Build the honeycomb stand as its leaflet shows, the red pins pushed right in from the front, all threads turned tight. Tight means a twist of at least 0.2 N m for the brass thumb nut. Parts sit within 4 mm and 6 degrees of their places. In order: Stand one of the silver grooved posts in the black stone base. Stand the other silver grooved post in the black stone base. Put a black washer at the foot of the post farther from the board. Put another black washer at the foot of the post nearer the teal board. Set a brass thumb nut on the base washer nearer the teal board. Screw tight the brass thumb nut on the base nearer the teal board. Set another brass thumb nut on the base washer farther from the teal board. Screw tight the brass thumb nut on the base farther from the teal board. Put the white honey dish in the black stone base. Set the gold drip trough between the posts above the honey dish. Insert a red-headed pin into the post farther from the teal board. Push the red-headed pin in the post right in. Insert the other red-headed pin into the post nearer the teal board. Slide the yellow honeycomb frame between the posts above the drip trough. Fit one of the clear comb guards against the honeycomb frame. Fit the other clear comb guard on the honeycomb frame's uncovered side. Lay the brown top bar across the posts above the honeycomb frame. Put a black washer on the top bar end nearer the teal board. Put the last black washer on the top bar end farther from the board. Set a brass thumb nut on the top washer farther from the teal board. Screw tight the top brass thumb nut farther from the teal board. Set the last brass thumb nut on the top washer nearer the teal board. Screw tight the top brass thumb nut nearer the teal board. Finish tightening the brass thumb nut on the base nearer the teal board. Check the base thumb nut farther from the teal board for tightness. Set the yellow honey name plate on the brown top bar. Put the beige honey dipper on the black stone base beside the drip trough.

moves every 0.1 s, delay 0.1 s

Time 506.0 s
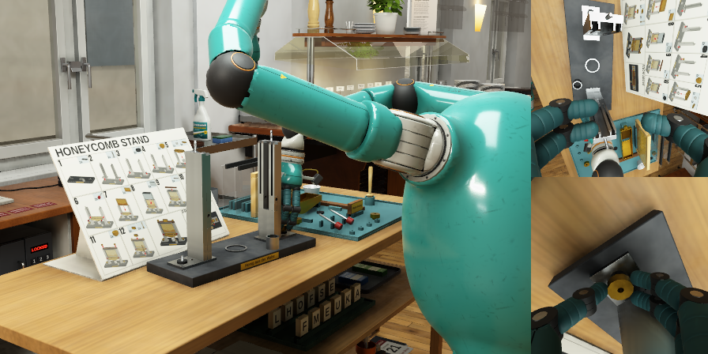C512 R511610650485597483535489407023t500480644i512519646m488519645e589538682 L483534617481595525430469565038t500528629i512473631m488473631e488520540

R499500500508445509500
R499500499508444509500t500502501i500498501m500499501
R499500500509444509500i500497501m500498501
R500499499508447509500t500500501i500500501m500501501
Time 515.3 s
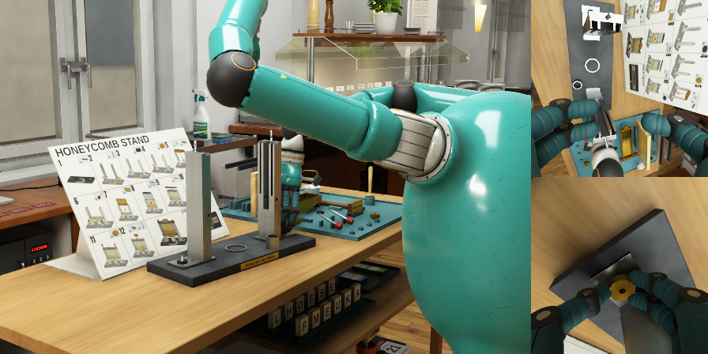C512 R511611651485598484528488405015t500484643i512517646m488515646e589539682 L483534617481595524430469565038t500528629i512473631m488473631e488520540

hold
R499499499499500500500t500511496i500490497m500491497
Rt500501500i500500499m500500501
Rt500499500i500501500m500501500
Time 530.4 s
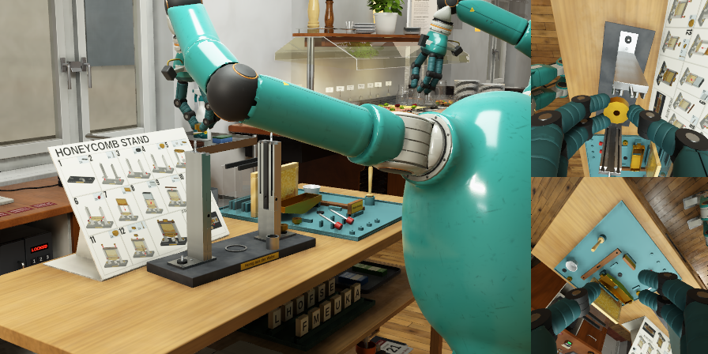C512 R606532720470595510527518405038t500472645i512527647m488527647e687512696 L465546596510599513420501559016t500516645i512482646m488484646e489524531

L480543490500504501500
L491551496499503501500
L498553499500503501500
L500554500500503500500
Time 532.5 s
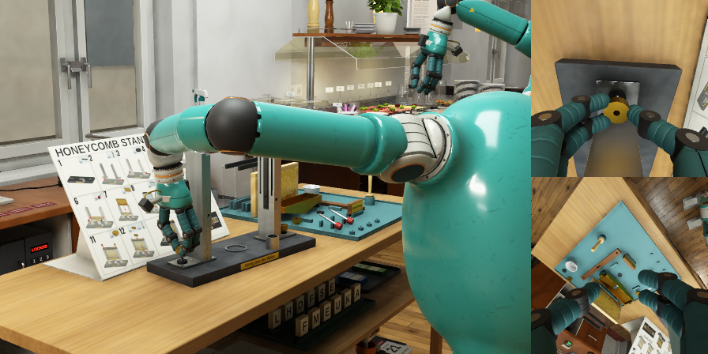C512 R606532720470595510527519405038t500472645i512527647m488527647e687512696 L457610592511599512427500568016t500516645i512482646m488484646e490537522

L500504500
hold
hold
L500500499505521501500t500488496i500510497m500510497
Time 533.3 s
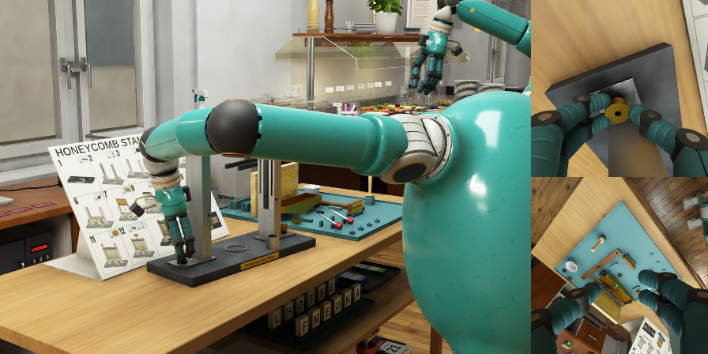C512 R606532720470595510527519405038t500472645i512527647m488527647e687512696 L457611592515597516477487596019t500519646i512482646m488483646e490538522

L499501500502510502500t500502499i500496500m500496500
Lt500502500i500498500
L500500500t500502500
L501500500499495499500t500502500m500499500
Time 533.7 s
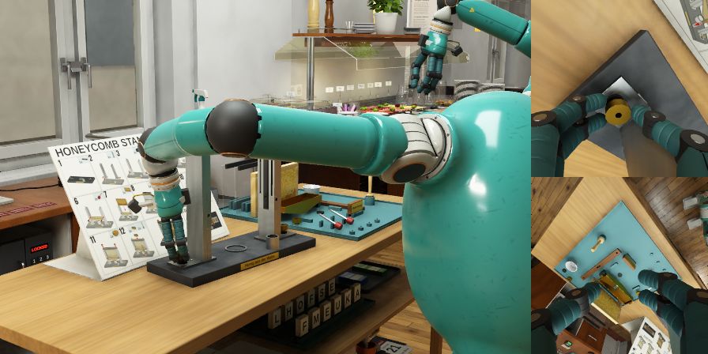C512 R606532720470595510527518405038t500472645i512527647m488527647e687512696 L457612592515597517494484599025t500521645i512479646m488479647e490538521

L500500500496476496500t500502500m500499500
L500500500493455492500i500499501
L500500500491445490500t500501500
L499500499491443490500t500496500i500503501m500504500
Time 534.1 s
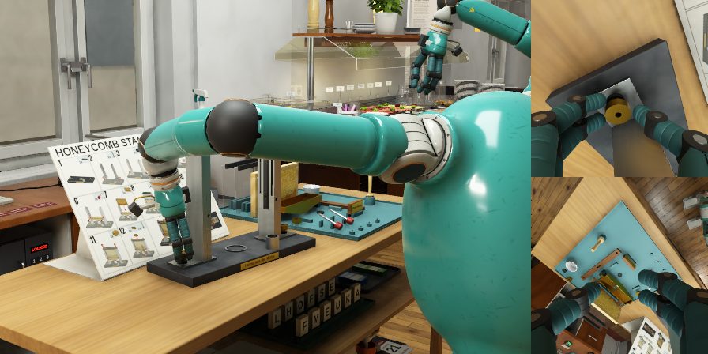C512 R606532720470595510527519405038t500472645i512527647m488527647e687512696 L457612592516597517449494586028t500523645i512478646m488478647e490538522

L499500499491443490500i500505500m500505500
L500500499492448491500t500496500i500505500
L500500500495468495500t500494498i500505498m500505498
L500500500498493499500t500488496i500509497m500509497
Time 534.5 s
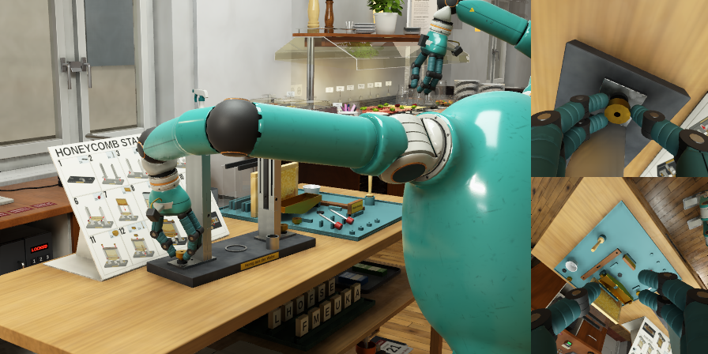C512 R606532720470595510527519405038t500472645i512527647m488527647e687512696 L457612591515597517404511524021t500520645i512482647m488481647e490537521

L500500500503522504500m500509497e500497501
L500500501507545507500t500488496i500508497m500509497
L501500500509554509500t500489496i500509497
L501500500509556510500t500492497i500506498m500506498
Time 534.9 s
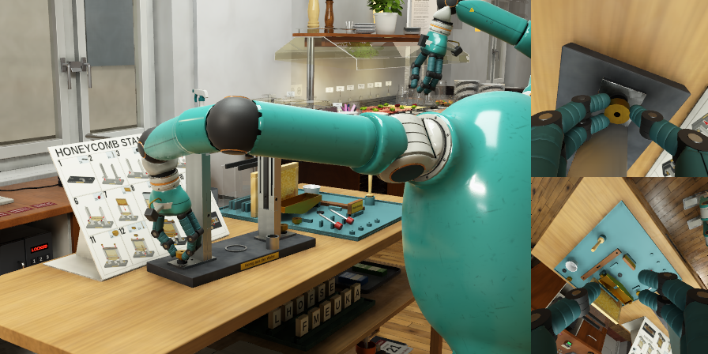C512 R606532720470595510527518405038t500472645i512527647m488527647e687512696 L457612592516597516421502561018t500518645i512483646m488483646e490537522

L501500500509557510500t500497499i500502500m500501500
L501499500509553509500t500500499i500499501m500498501
L500500500506533506500t500502500i500497501m500496501
L500500500501507502500t500503500i500496500m500495500
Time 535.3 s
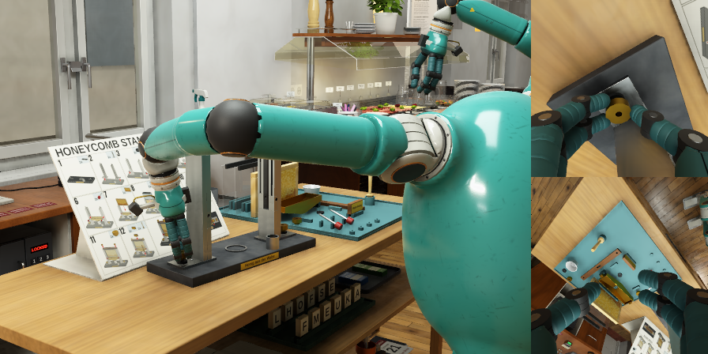C512 R606532720470595510527519405038t500472645i512527647m488527647e687512696 L458612592516597517488485598020t500520645i512482646m488483646e490538521

L500500500496478496500t500502500
L499500500493455492500
L499500500492445491500t500501500
L499500499491444490500t500496500i500504500m500503500
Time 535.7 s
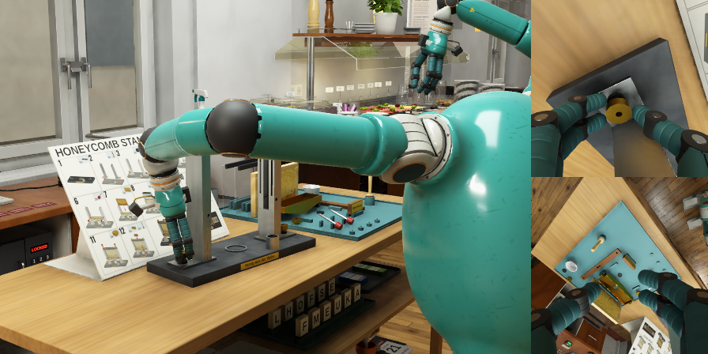C512 R606532720470595510527519405038t500472645i512527647m488527647e687512696 L457612592515597517449494586026t500522645i512479646m488479646e490538521

L500500499491444490500
L500500500492447491500e500496501
L500500500495467494500t500498499i500501500m500501500
L500500500499493499500t500492497i500505498m500505499
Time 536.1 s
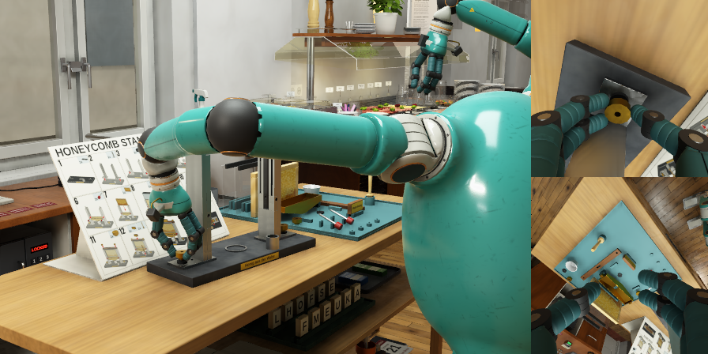C512 R606532720470595510527518405038t500472645i512527647m488527647e687512696 L457612591515597517405510530021t500520646i512481646m488481646e490537522

L500500500503522504500t500486495i500509497m500509497
L500500500507545508500t500486495m500510497
L501500500508555509500t500486495i500510497m500510497
L501500500509556510500t500490497i500507498m500507498
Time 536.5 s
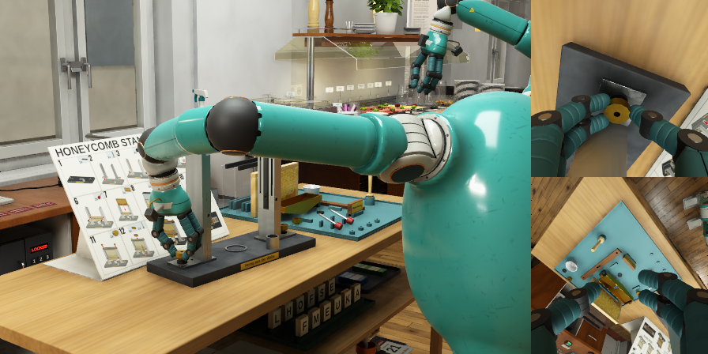C512 R606532720470595510527519405038t500472645i512527647m488527647e687512696 L457612592515597517421502561018t500518645i512483646m488482646e490538522

L501500500509557510500t500496499i500502500m500502500
L501499500509553509500t500500499i500499500m500498500
L500499500506533506500t500501499i500497500m500496500
L500500500501507502500t500502499i500496500m500495500
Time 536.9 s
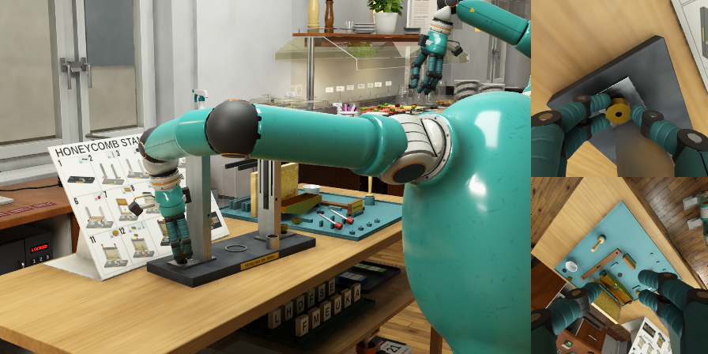C512 R606532720470595510527519405038t500472645i512527647m488527647e687512696 L457612592516597516483486598020t500520646i512482646m488483646e490538522

L500500500496478496500
L499500500493455492500m500499500e500497501
L499500499492445491500
L499500499491444490500t500497501i500503501m500502501
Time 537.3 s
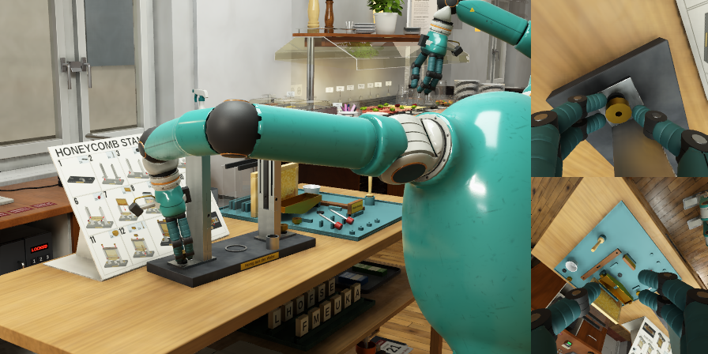C512 R606532720470595510527518405038t500472645i512527647m488527647e686512697 L457612591515597516449494586026t500522645i512479646m488479646e490537522

L500500500491443490500m500503501
L500501500492447491500t500497500i500504500m500504500
L500500499495468494500t500498499i500501500m500501500
L500500500499493499500t500494497i500503498m500503498
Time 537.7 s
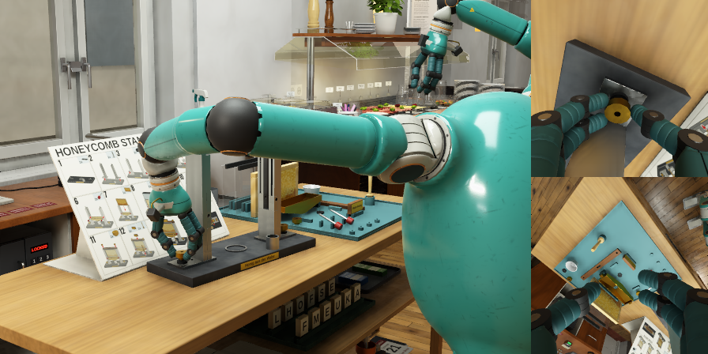C512 R606532720470595510527519405038t500472645i512527647m488527647e686512697 L457612591515597517405510529021t500519646i512481647m488480647e490537522

L500500501503522504500t500495498
L500500500507545508500i500503499m500504499
L500500500509555509500t500493498i500505499m500506499
L501499500509556510500m500505499e500497501
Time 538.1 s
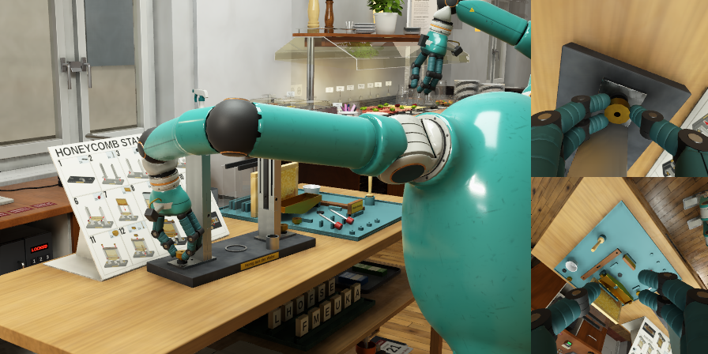C512 R606532720470595510527518405038t500472645i512527647m488527647e687512697 L457612591515597517421502562019t500518645i512483646m488482646e490538522

L501500500509556510500t500498499i500501499m500501499
L501500500508553509500t500501500i500498500m500498500
L500501500505533506500t500502500i500497500m500497500
L500500500502512502500t500502499i500496500m500496500
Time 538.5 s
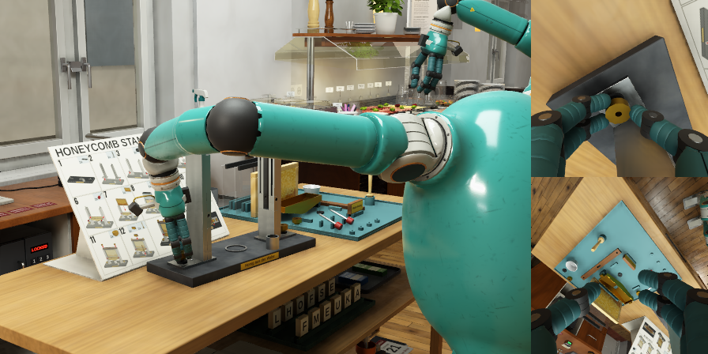C512 R606532720470595510527518405038t500472645i512527647m488527647e687512696 L457612592516597516489486598021t500520645i512483645m488481646e490538522

hold
Li500499500m500499500
L500499500500495499500m500501500
L499500500497476496500m500501500
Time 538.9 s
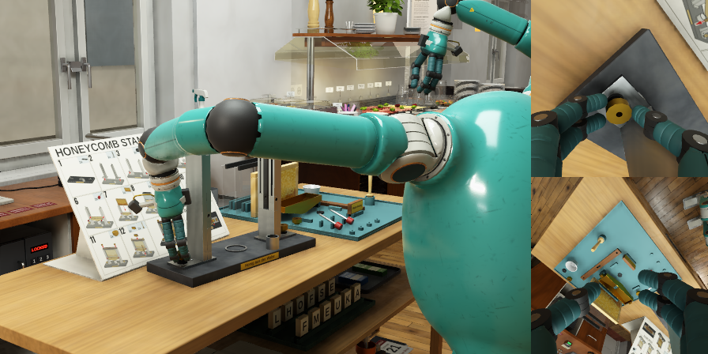C512 R606532720470595510527519405038t500472645i512527647m488527647e687511696 L457612591516597516493485599025t500521644i512480645m488478646e490538522

L499500500493455493500t500501500i500499500
L499500500491445491500t500502501i500499501m500499501
L499500500491443490500t500498501i500502501m500502501
L500500500491443490500i500503501m500503501
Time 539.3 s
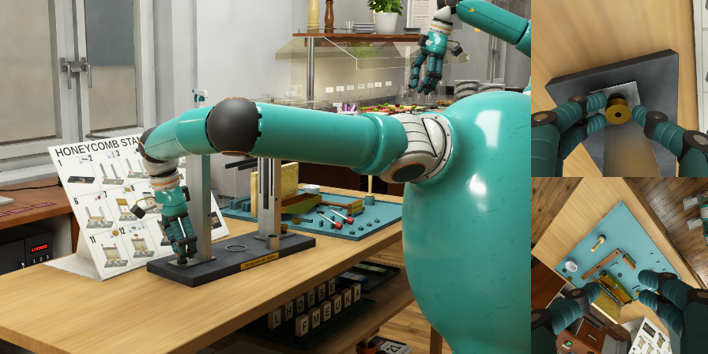C512 R606532720470595510527519405038t500472645i512527647m488527647e687511696 L457612591515597517432498573026t500522645i512479646m488479646e490537522

L500500499492448491500t500496500i500504500m500504500
L500500499495468494500t500497499m500503499
L500500500499493498500t500492497i500507498m500507498
L500501501503522504500t500490496i500508497m500508497
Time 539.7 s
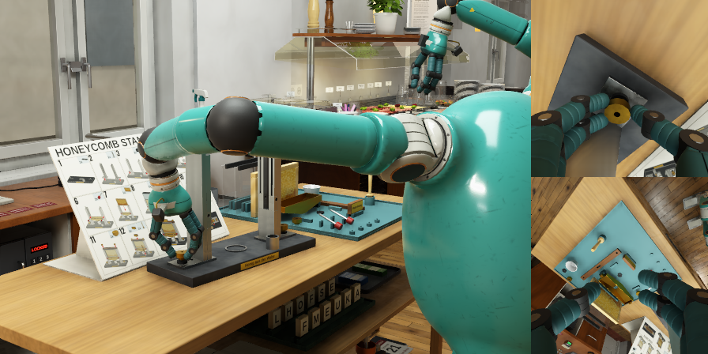C512 R606532720470595510527519405038t500472645i512527647m488527647e687512696 L457612591515597517403511521021t500520645i512482647m488481647e490537521

L500500501507545508500
L500500500509554509500i500508497
L500500500509556510500t500494498i500506498m500505499
L500500500509557510500t500498499i500502500m500501500e500497501
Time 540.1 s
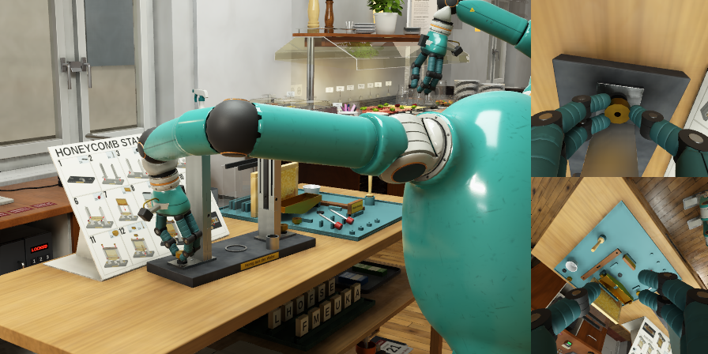C512 R606532720470595510527518405038t500472645i512527647m488527647e687512696 L457612592516597517428500569017t500518644i512483646m488484646e490538522

L500499500508553509500t500501500i500498501m500499501
L500499500506533506500t500502499i500497500m500497500
L500500500502507502500t500502500i500496500m500497500
L500501500497478496500
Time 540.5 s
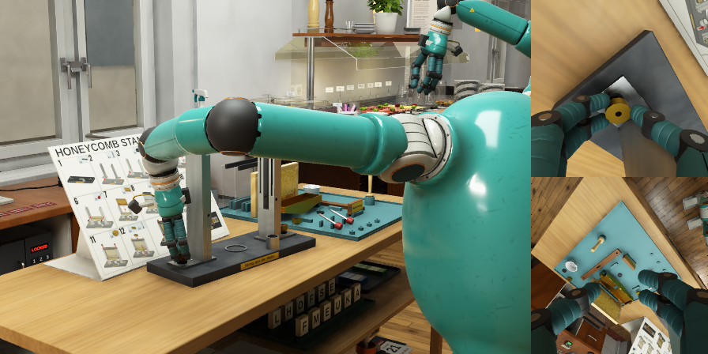C512 R606532720470595510527518405038t500472645i512527647m488527647e687512696 L457612592516597516491485598021t500520645i512482646m488482646e490537522

L499500500493455492500m500498500
L499500500491445490500
L499500499491444490500t500498501i500503501m500503501
L500501499491444490500t500498500i500502500m500502500
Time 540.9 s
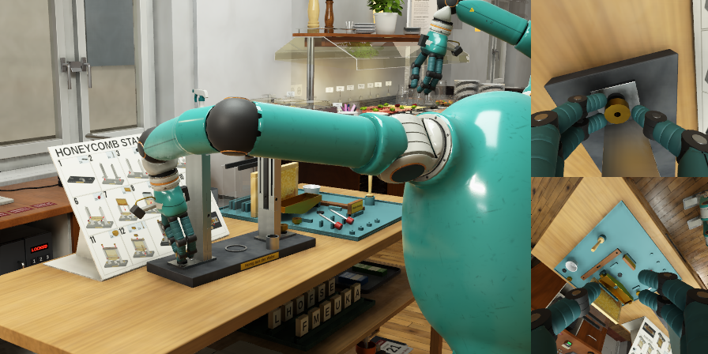C512 R606532720470595510527519405038t500472645i512527647m488527647e687512696 L457612592516597517440496580025t500521645i512479646m488480646e490537522

L500500499491447491500t500490497i500509498m500509498
L500500500494467494500t500480492i500516494m500517494
L500500500499493499500t500485494i500511496m500513495
L500500501504522504500t500489496i500508497m500511496
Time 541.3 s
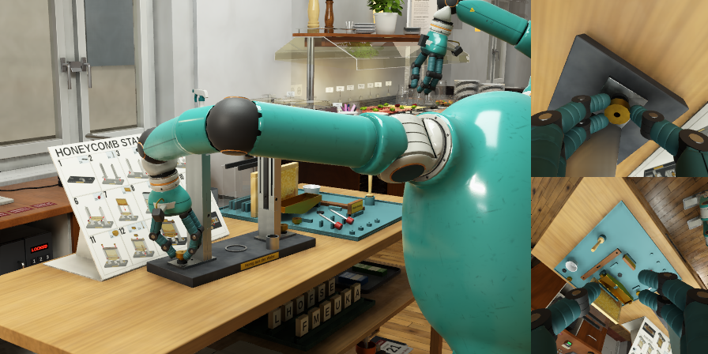C512 R606532720470595510527519405038t500472645i512527647m488527647e687512696 L457612591516597516403512521018t500518644i512483646m488482646e490537522

L500499501507545508500t500493498i500505499m500509498
L501499501509555509500i500505499m500508498
L501500501509556510500t500494498i500503499m500505498
L500500501509556510500t500497499i500501500m500501500
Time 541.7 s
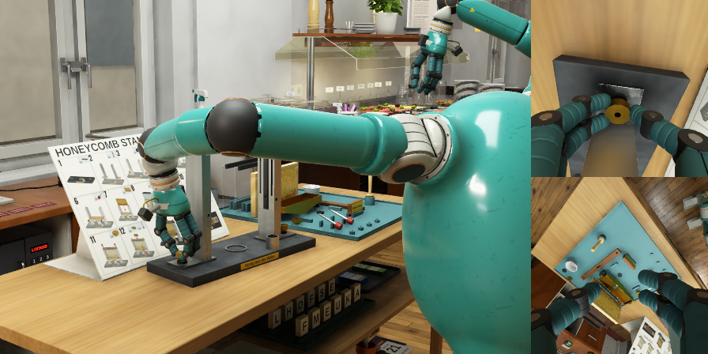C512 R606532720470595510527519405038t500472645i512527647m488527647e687512696 L457612591516597516428500570018t500519645i512483646m488483646e490538522

L501500500509553509500t500500499i500499500m500498500
L500500500505533506500t500501499i500498500m500497500
L500500500501507502500t500502499i500497500m500496500e500496501
L500500500497478496500
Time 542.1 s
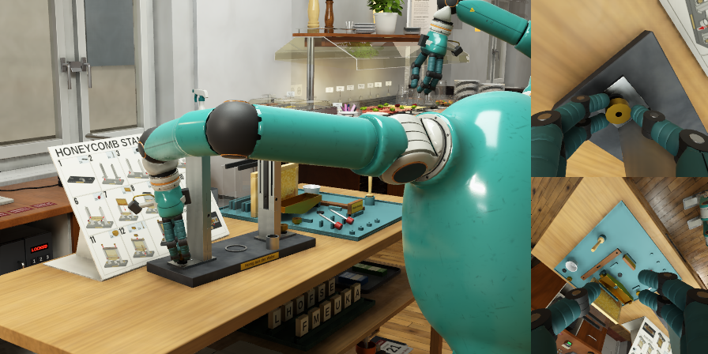C512 R606532720470595510527519405038t500472645i512527647m488527647e687512696 L457612592515598516492485599022t500520645i512481646m488481646e490538522

L500500500493455492500
L499500499491446491500
L499500499491444490500t500498501i500503500m500504500
L499500500492443490500t500497501
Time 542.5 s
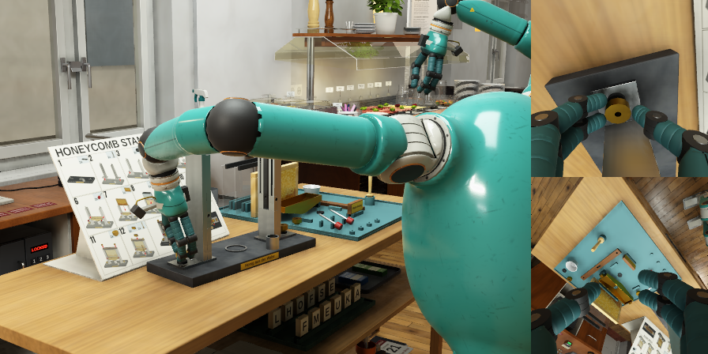C512 R606532720470595510527519405038t500472645i512527647m488527647e687512697 L457612591515597516432499573025t500522645i512479646m488479646e490537522

L500500500492447491500t500497501
L500500499495467494500t500496499i500503499m500504499
L500500500499493499500t500490496i500507498m500509497
L500501500503522504500t500490495i500508497
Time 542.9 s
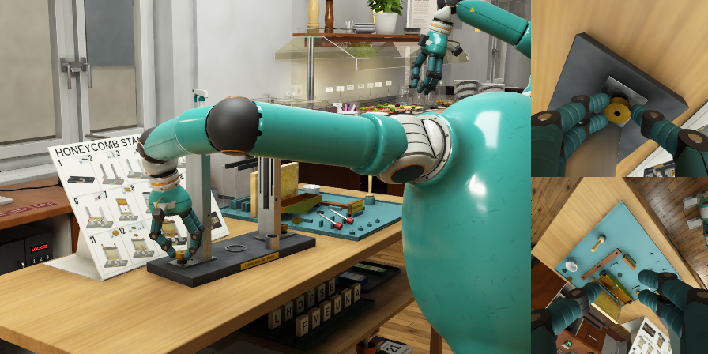C512 R606532720470595510527519405038t500472645i512527647m488527647e687512697 L457612591515597517403512521020t500519646i512482646m488481647e490537521

L500500500507545508500t500492496i500506498
L500500500508555509500t500493498
L500500501509557510500t500495499i500504500m500505499
L500500500509557510500t500498500i500501500m500501500e501498499
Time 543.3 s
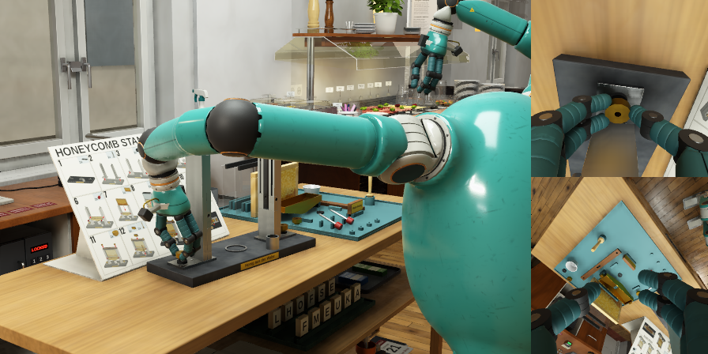C512 R606532720470595510527518405038t500472645i512527647m488527647e686512697 L457612592516597516436498577018t500518645i512484645m488483646e490538522

L500500500509553509500t500500499i500499500m500499500
L500500500506533506500t500501499i500497500m500497500
L500500500t500502499i500497500m500497500
hold
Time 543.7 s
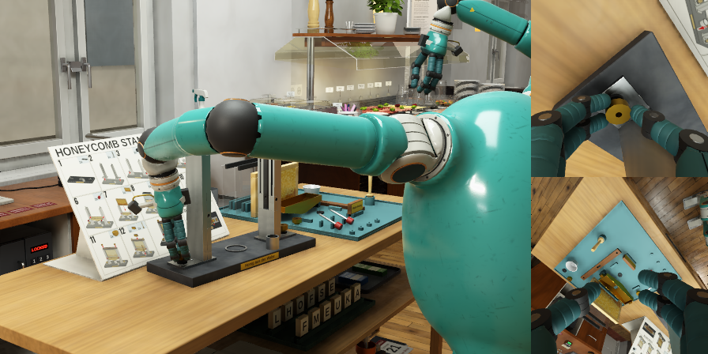C512 R606532720470595510527518405038t500472645i512527647m488527647e687512696 L457612592515597517493484599022t500520645i512482646m488481646e490538522

hold
L500500500496476496500m500499500
L500501500492452492500i500499500m500499500
L500501500491444490500t500501500i500498500m500499500
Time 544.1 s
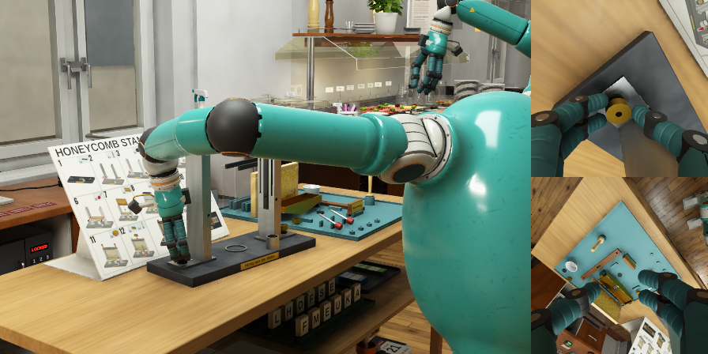C512 R606532720470595510527519405038t500472645i512527647m488527647e687512696 L457612591515597517478487597024t500521645i512481646m488479646e490538522

L500500500491444490500t500498501i500502501m500503500
L499500500491444490500t500497501i500503501m500504500
L499500499492447491500
L500500499495467494500t500498499i500502499
